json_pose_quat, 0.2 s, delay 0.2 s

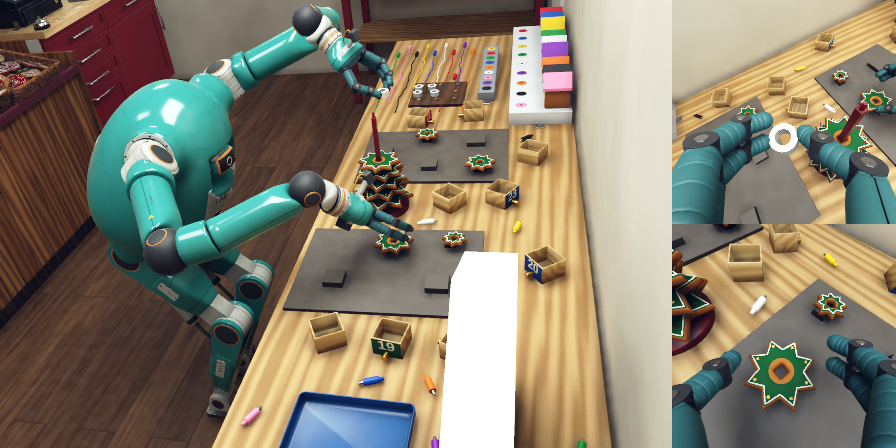R 659 -281 74, 56 47 -68, 71 -69 11, 79, tips 0 -49 145, 12 47 146, -12 48 146. L 607 -10 271, 73 -24 -64, -47 -86 -21, 21, tips 0 20 145, 12 -18 146, -12 -19 146. Base. Camera 920 -1399 866, -27 79 -56, 96 23 -14
{"right": {"position": [0.659, -0.281, 0.074], "rotation": [0.110, -0.835, -0.375, -0.388], "gripper": 0.079, "thumb": [0.000, -0.049, 0.145], "index": [0.012, 0.047, 0.146], "middle": [-0.012, 0.048, 0.146]}, "left": {"position": [0.607, -0.010, 0.271], "rotation": [0.007, 0.866, -0.268, 0.422], "gripper": 0.021, "thumb": [0.000, 0.020, 0.145], "index": [0.012, -0.018, 0.146], "middle": [-0.012, -0.019, 0.146]}, "base": [0.000, 0.000, 0.000]}

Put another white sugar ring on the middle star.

{"right": {"position": [0.659, -0.281, 0.073], "index": [0.012, 0.048, 0.146], "middle": [-0.012, 0.048, 0.147]}, "left": {"position": [0.599, -0.083, 0.289], "rotation": [0.027, 0.851, -0.314, 0.420], "gripper": 0.007, "thumb": [0.000, 0.017, 0.144], "index": [0.012, -0.018, 0.147], "middle": [-0.012, -0.015, 0.145]}}
